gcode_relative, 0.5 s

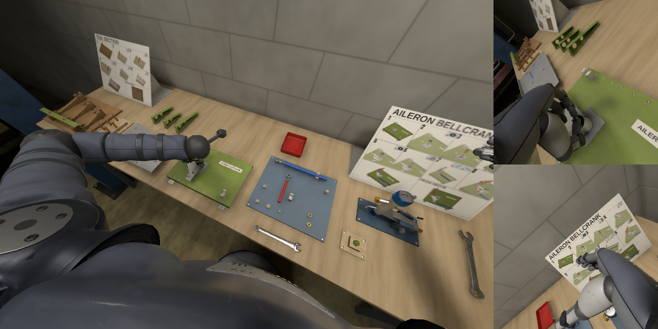R 462 -384 359, 58 69 -43, 63 -72 -29, 96, tips 15 -12 123, 21 106 124, 4 106 125, -13 107 122, -28 104 102. L 437 329 52, 0 0 -100, -49 -87 0, 2, tips 18 -34 106, 19 -57 108, 7 -43 67, -9 -40 59, -21 -39 54. Base. Head 17 56. Camera 118 21 613, 54 16 -83, 29 -96 0

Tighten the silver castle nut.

T2 G91 G1 X1.9 Y0.4 Z-0.6 A0.1 B0.0 C-36.4 S0.0
T2 M100 (middle) 0.0 -0.6 -3.0
T2 M100 (ring) -0.4 -1.3 -2.2
T2 M100 (little) -0.4 -1.4 -2.0
